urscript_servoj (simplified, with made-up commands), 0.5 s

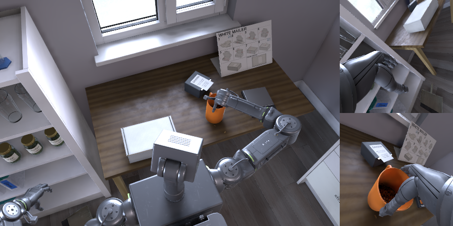R joints 97 80 -104 114 52 -67 85, 507 -399 136, 9 11 -99, 79 -62 0, 81, tips 16 -18 100, 18 100 98, 4 95 105, -10 92 102, -24 84 87. L joints 91 125 -92 115 120 -60 -51, 288 487 167, 7 -5 -100, -84 53 -9, 62, tips 13 -2 105, 18 -76 105, 3 -76 105, -10 -77 102, -23 -78 91. Torso joints 642. Base. Camera -219 83 1261, 55 -17 -82, -34 -94 -3
right: servoj([1.6864, 1.3970, -1.8078, 1.9949, 0.9117, -1.1736, 1.4777])
right: rq_move(0)
right: set_thumb([0.016, -0.018, 0.100])
right: set_index([0.018, 0.100, 0.098])
right: set_middle([0.004, 0.095, 0.105])
right: set_ring([-0.010, 0.092, 0.102])
right: set_little([-0.024, 0.084, 0.087])
left: servoj([1.5892, 2.1811, -1.6005, 2.0086, 2.1009, -1.0454, -0.8851])
left: rq_move(59)
left: set_thumb([0.013, -0.002, 0.105])
left: set_index([0.018, -0.076, 0.105])
left: set_middle([0.003, -0.076, 0.105])
left: set_ring([-0.010, -0.077, 0.102])
left: set_little([-0.023, -0.078, 0.091])
set_torso([0.642])
set_base([0.000, 0.000, 0.0000])

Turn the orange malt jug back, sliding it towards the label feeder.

right: servoj([1.7155, 1.4043, -1.7793, 1.9997, 0.9525, -1.2112, 1.4411])
right: set_thumb([0.012, -0.032, 0.087])
right: set_index([0.017, 0.113, 0.086])
right: set_middle([0.004, 0.109, 0.093])
right: set_ring([-0.011, 0.112, 0.088])
right: set_little([-0.026, 0.103, 0.072])
left: servoj([1.5896, 2.1814, -1.6007, 2.0084, 2.1013, -1.0454, -0.8859])
left: set_index([0.018, -0.077, 0.105])
